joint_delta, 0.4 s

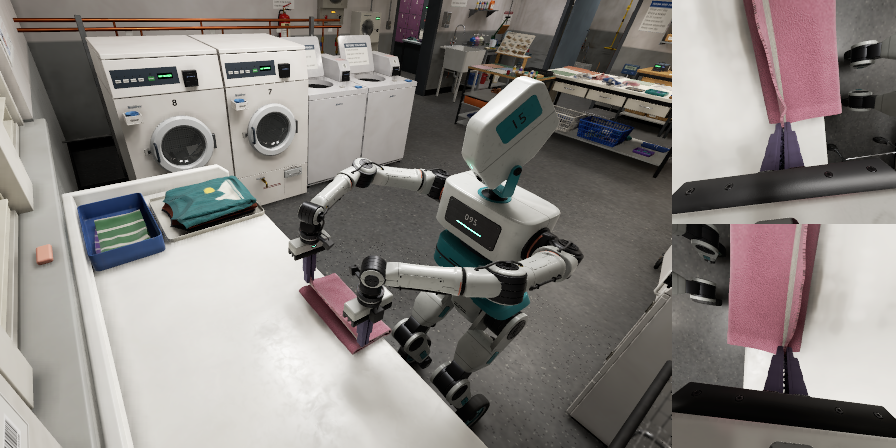R joints 103 23 -109 55 -73 86 -64, 608 -214 905, 1 0 -100, 100 6 1, 3. L joints 102 8 -108 53 -70 85 -44, 587 77 903, 0 0 -100, -100 -7 0, 3. Torso joints 295. Base. Camera 1017 553 1731, -45 -69 -57, -86 51 6

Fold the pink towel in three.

R485477502449507517469499 L486485504456509514473501 B500500500
